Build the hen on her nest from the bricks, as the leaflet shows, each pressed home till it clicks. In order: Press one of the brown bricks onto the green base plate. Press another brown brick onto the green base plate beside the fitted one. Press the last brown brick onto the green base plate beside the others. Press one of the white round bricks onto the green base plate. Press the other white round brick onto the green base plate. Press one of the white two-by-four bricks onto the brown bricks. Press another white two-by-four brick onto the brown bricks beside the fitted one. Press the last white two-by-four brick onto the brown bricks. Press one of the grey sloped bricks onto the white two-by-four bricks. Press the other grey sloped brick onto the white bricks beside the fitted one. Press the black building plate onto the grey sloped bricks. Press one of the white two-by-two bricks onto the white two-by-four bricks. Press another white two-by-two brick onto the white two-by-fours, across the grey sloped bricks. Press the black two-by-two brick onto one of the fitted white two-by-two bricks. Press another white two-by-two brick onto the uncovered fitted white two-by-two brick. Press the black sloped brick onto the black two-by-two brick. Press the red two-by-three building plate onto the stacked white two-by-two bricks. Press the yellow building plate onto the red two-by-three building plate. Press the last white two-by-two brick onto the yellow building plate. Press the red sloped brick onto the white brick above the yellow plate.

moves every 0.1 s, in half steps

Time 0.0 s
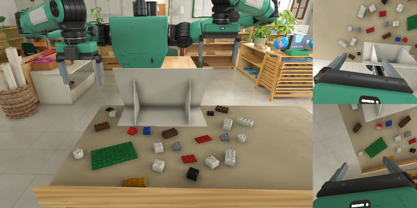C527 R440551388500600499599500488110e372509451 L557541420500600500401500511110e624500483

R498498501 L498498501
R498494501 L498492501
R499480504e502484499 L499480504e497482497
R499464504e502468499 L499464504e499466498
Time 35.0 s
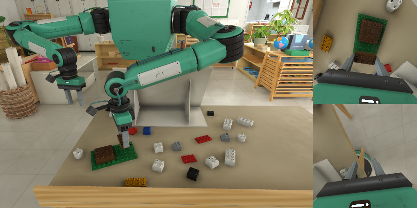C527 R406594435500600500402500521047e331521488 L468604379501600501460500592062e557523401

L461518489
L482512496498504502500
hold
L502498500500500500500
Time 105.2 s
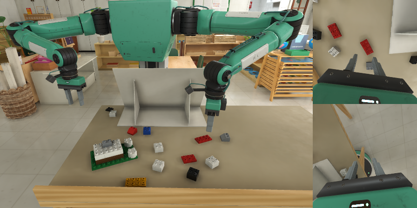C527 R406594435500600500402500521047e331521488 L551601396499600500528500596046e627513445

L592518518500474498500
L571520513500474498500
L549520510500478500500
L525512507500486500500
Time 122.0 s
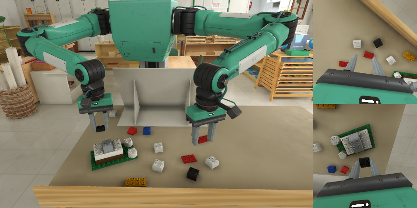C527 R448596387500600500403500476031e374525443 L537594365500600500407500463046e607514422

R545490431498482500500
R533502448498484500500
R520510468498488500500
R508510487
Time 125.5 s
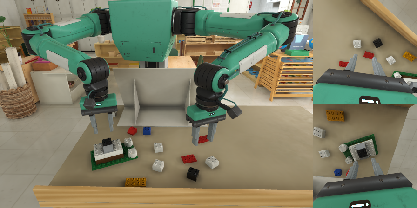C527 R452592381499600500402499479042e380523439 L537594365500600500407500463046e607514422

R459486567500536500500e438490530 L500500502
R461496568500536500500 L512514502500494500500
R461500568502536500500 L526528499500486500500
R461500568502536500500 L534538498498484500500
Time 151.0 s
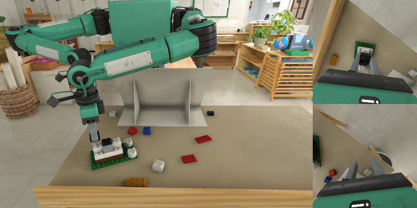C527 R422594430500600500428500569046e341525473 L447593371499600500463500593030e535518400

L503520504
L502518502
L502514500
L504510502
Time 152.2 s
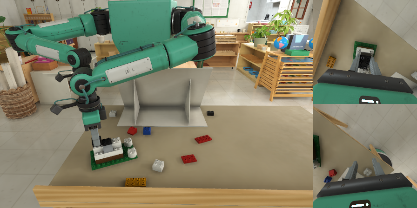C527 R422594431500600500428500569046e341525473 L448599372500600500463500593030e534521400

L502524500e496508503
L502530500
hold
hold
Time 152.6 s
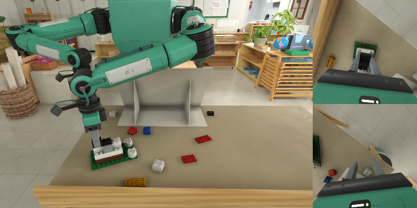C527 R423594431500600500428500569046e341525473 L448600372501600500463500593030e533521400

L504522502
hold
L504520502
L504510502
L504502502500500500511
L502498502
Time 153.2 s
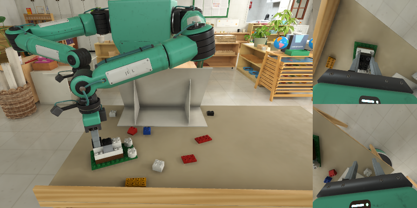C527 R422594430500600500428500569046e341525473 L448600372501600500463500593040e534521400

L502496502
hold
L502492502
L502470500500504502500
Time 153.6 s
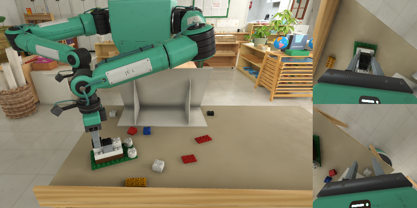C527 R422594430500600500428500569046e341525473 L448600372501600500463500593041e534521400

L508446499500510500500
L533434494500518500500
L560442492500526500505e553468495
L587472483500530500500e577478500
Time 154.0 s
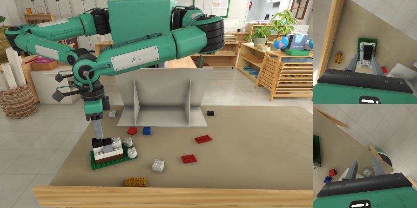C527 R422594430500600500428500569046e341525473 L452589371500600500473500596041e542514399

L597508482500530500500e580500502
L599530481500530500500e580514508
L601542481500532500500e573524509
L597538480500532500500e571514513
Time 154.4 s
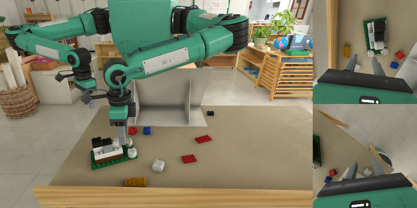C527 R422594430500600500428500569046e341524473 L476592366500600499499501600046e560515401

L595544484500530498500e563518514
L591540483500530500500e557520515
L583540484500530500500e550520517
L562536488500528500500e533518512
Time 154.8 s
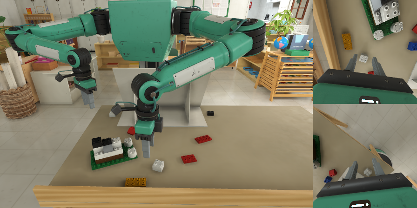C527 R423594430500600500428500569046e341525473 L495602362500600500522500598046e574519404

L543532493500524500500e521514509
L523518497500514500500
hold
hold
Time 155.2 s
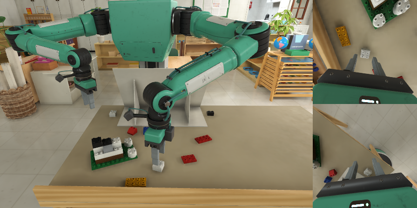C527 R423594430500600500428500569046e341525473 L502606360500600500533500594046e578521406

hold
hold
hold
L498498502
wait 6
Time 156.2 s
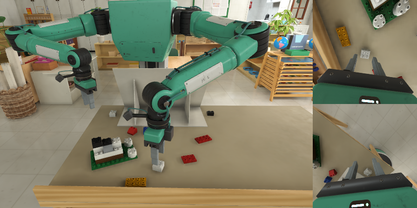C527 R423594430500600500428500569046e341525473 L501606360500600500533500594046e577521406

L499514504500502500500
L499532504
L499536504
L500530502
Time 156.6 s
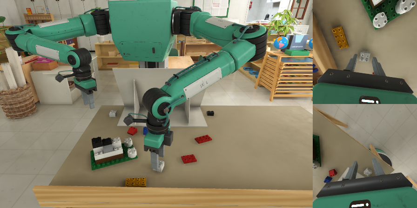C527 R423594430500600500428500569046e341525473 L501612361500600500534500594046e576524406

L500522502
L500514502
L500506502
hold
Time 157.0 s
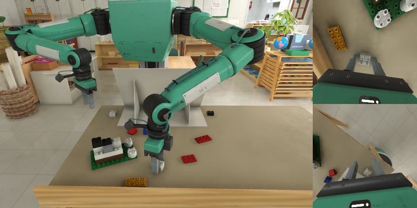C527 R423594430500600500428500569046e341525473 L501616361500600500534500594046e576526406

hold
L500498502498500500471
hold
L502498500500500500500
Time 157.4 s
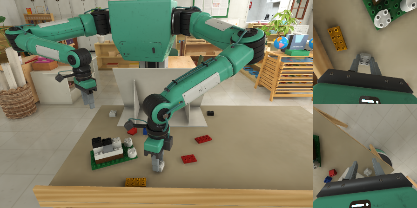C527 R423594430500600500428500569046e341525473 L501616361500600500534500594030e576526406

hold
L500498502
hold
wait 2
L491474507500492500500
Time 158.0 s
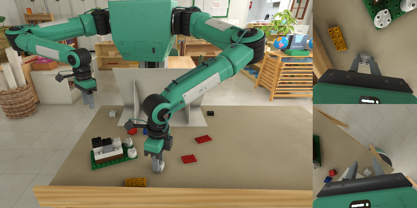C527 R423594430500600500428500569046e341525473 L501616361500600500533500594030e576526406

L478450511500484500500
L457442521500476500500e477476489
L440450531500468500500e464476485
L429452533500464500500
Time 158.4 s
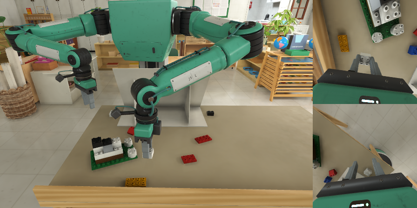C527 R423594430500600500428500569046e341525473 L492605365500600499517501599030e572521404

L429456535500462500500
L429458535500462500500
L429460535500464500500
L427460535500464500500e443486489
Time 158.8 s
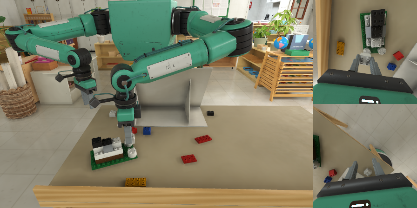C527 R423594430500600500428500569046e341525473 L474595373500600500485501599030e562518401

L429466533500464500500e443486491
L444482527502470500500e452496494
L461498521502476502500e462502495
L481502510500486502500e478502497
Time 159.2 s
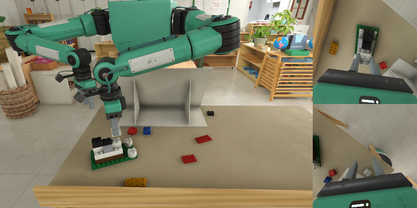C527 R422594430500600500428500569046e341525473 L463592378500600500466500594030e552516399

Re502492496 L496500503e492506499
hold
hold
hold
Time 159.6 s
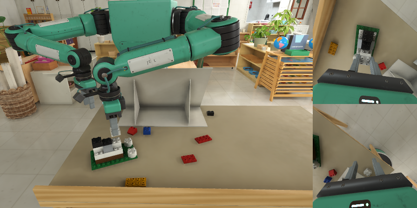C527 R422594431500600500428500569046e341524473 L463593378500600500464500593030e551516399

hold
L504498501
hold
hold
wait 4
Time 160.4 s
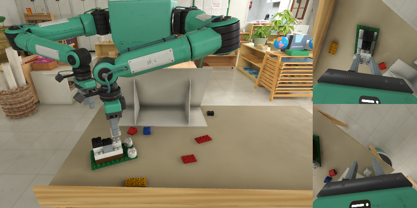C527 R422594430500600500428500569046e341524473 L463593378500600500464500593030e552516399

L500508500
L500518500
L500520500
L500518502
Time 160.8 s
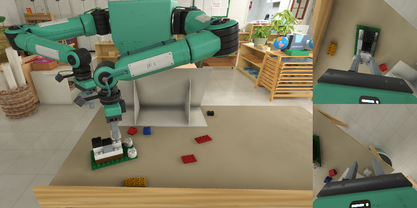C527 R422594430500600500428500569046e341524473 L463596377500600500464500593030e551518400

L500514502
L500508502
L500504502
L500502500
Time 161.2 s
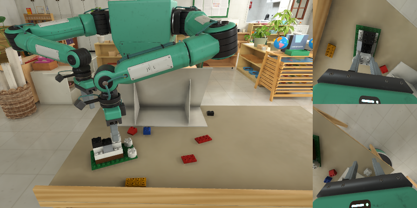C527 R422594430500600500428500569046e341524473 L462598378500600500464500593030e550520400

L500502500
L500502502
L502502502
L502504500
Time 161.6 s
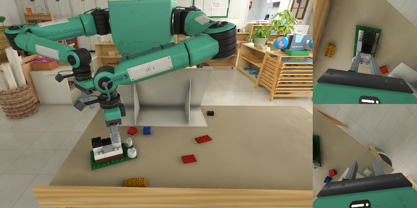C527 R422594430500600500428500569046e341524473 L462599377500600500464500593030e550520400

L502510500
L502516502
L502522502
L502522502
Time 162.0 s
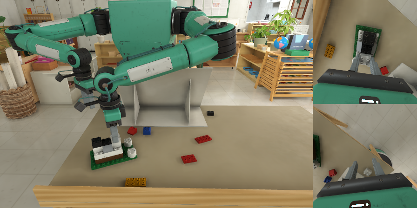C527 R423594431500600500428500569046e341524472 L462600377500600500464500593030e550521400

L502524502
hold
hold
L502512500
L502502502500500500511
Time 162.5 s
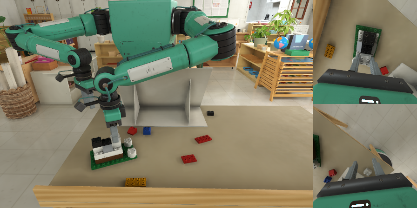C527 R423594431500600500428500569046e341524472 L462600377500600500464500593030e550521400

L502500502
L502498502
hold
L502490502
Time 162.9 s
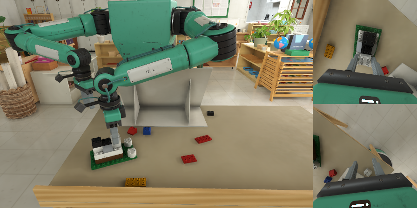C527 R422594430500600500428500569046e341524473 L462600377500600500464500593041e550521400

L502470500500502500500e498480498
L508444501500502502500
L527428510499504504500
L552430517499506504505
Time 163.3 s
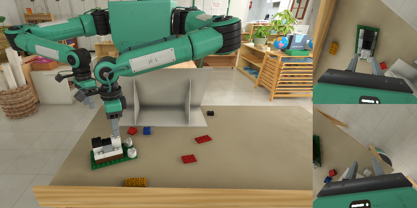C527 R422594430500600500428500569046e341524473 L465590378499600499466500594041e555515400

L580452522498508504500
L595480528499508504500e600484521
L601500529499508504500
L601512531499508504500
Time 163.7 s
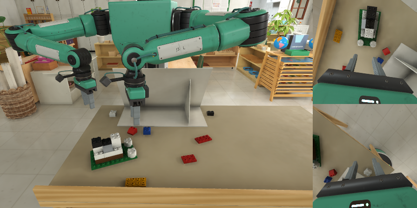C527 R423594430500600500428500569046e341524473 L484584383495600498471501596046e576511404

L603518531499508504500
L601518531499508504500
L601516531499508504500e592504554
L599516529499508504500e593502562
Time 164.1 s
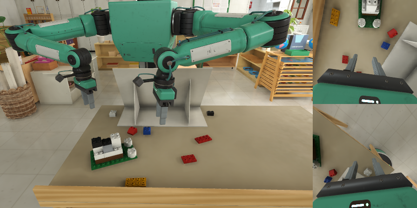C527 R423594430500600500428500569046e341525473 L506588390492600498477500597046e598513416

L601516529499508504500e592504570
L599516531499506506500e585502575
L599518531499506504500
L599516531499508504500
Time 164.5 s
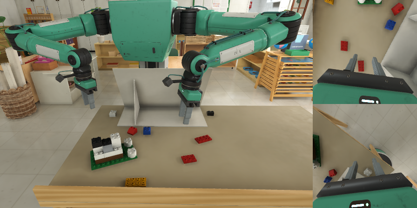C527 R423594430500600500428500569046e341524473 L528592396488599497482500598046e618514433

L599518531499508504500
L599516529499508504500
L599516529499508504500
L599516531499508504500
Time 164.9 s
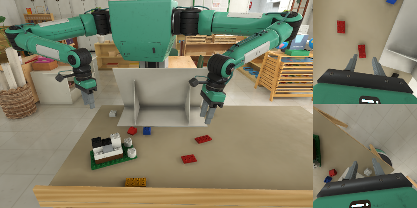C527 R423594430500600500428500569046e341524473 L550596402484599498489500599046e632514454

L599518533499506504500
L594516536499506504500
L588516550499508504500
L576516564499508504500
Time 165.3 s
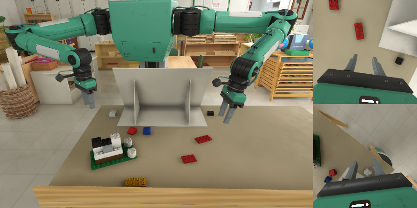C527 R423594430500600500428500569046e341524472 L572600410480598498494501600046e640512476

L552514583499508504500e518490593
L522510596499508504500e511494586
L489506601501508504500
L467504601501506504500
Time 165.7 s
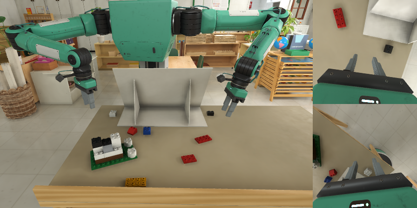C527 R423594431500600500428500569046e341524473 L578603430477597500500500600046e643509496

L458504595501506504500
L457504585499508506500e499492536
L465508568499508506500
L476512549501506504500
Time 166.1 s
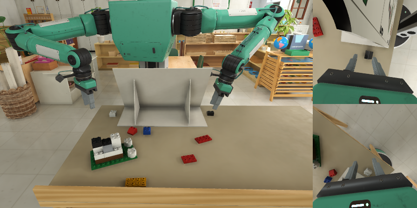C527 R423594430500600500428500569046e341524472 L569605448474596501506501600046e643507504

L487508526502504502500
hold
L498498504
hold
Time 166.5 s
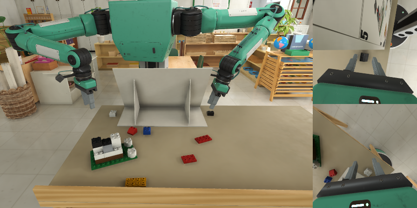C527 R423594430500600500428500569046e341524472 L568607451473596502508500600046e643506503

hold
hold
hold
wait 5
L502516500
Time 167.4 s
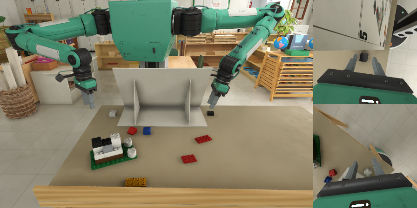C527 R423594430500600500428500569046e341524472 L568607451473596502508500600046e643506503

L506534501500502500500
L506542501
L502540502
L500530502
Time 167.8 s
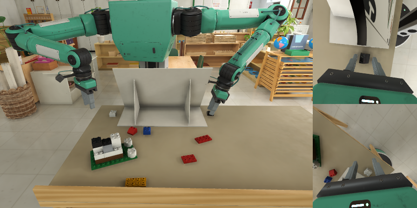C527 R423594430500600500428500569046e341524472 L569616451473596502509500600046e643507497

L500516502
L500506502
hold
hold
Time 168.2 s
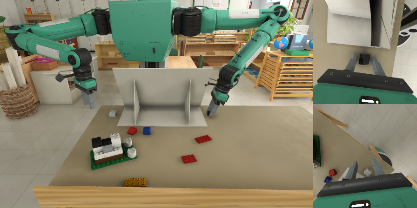C527 R423594430500600500428500569046e341524472 L569618451473596502509500600046e643508494

L498498502500500500471
hold
hold
hold
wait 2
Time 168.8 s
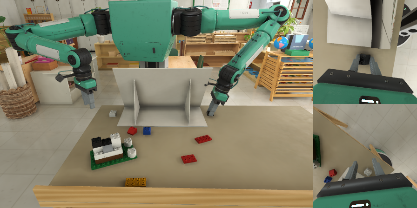C527 R423594430500600500428500569046e341524472 L569618451473596502509500600031e643508494

L504476488500504500500
L510458471500508500500
L518466442500514500500
L521482416498520500500
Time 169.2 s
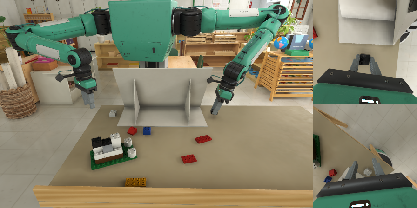C527 R423594431500600500428500569046e341524472 L571611442473596505516500599031e643507495

L498486403500522500500
L470486407500520500500
L439484422498520498500
L422480435498520498500
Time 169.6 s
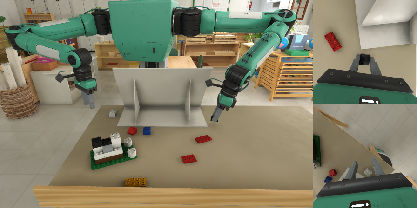C527 R423594430500600500428500569046e341524472 L563608423474596509532500595031e640512476

L408480448498522500500
L403480453500522500500e456514385
L402480459500520500500e448508388
L400480459498520500500e439508391
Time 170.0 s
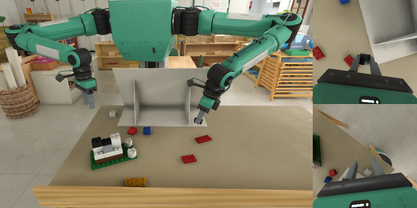C527 R423594430500600500428500569046e341524472 L544605413476596513545500589031e631516452

L402482463498520502500e434512401
L400480461500520502500e428504402
L402482461500520500500e419502405
L402482461500520500500
